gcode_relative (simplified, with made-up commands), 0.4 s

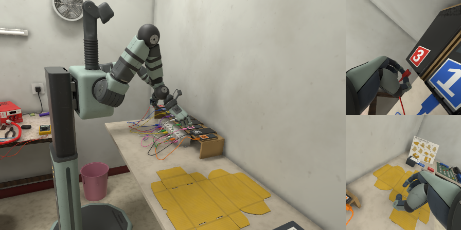R 400 -362 237, 49 -3 -87, -6 -100 0, 14, tips 14 21 90, 14 58 92, 5 37 63, -8 34 55. L 581 286 107, -1 13 -99, -19 -97 -13, 2, tips 13 -28 90, 16 -47 91, 5 -38 52, -9 -36 47. Base. Camera -250 -1153 647, 54 77 -33, 83 -55 8

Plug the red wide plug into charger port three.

T1 G91 G1 X0.0 Y0.0 Z0.0 A0.0 B0.0 C0.0 S14.3
T2 G91 G1 X0.9 Y0.4 Z-0.5 A-0.4 B0.5 C3.8 S0.1
